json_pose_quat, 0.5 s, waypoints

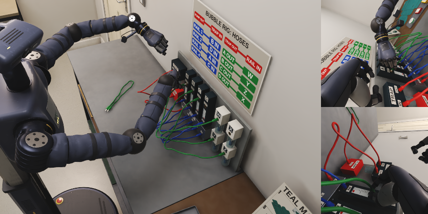R 702 155 234, 72 9 -68, -13 99 0, 0, tips 15 36 124, 16 56 125, 6 45 63, -10 42 56, -22 42 51. L 658 283 347, 56 -22 -80, -12 93 -34, 11, tips 17 -29 106, 18 -66 108, 7 -43 74, -10 -41 66, -21 -39 59. Base. Camera 273 -830 1157, 22 67 -71, 95 -31 0
{"right": {"position": [0.702, 0.155, 0.234], "rotation": [0.397, -0.059, 0.915, 0.024], "gripper": 0.000, "thumb": [0.015, 0.036, 0.124], "index": [0.016, 0.056, 0.125], "middle": [0.006, 0.045, 0.063], "ring": [-0.010, 0.042, 0.056], "little": [-0.022, 0.042, 0.051]}, "left": {"position": [0.658, 0.283, 0.347], "rotation": [0.281, -0.107, 0.942, -0.147], "gripper": 0.011, "thumb": [0.017, -0.029, 0.106], "index": [0.018, -0.066, 0.108], "middle": [0.007, -0.043, 0.074], "ring": [-0.010, -0.041, 0.066], "little": [-0.021, -0.039, 0.059]}, "base": [0.000, 0.000, 0.000]}

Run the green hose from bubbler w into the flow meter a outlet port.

{"right": {"position": [0.705, 0.155, 0.234], "rotation": [0.397, -0.058, 0.916, 0.024], "thumb": [0.018, 0.063, 0.112], "index": [0.022, 0.029, 0.112], "ring": [-0.011, 0.043, 0.056]}, "left": {"thumb": [0.017, -0.028, 0.106], "middle": [0.006, -0.044, 0.073], "ring": [-0.010, -0.041, 0.065], "little": [-0.021, -0.039, 0.060]}}
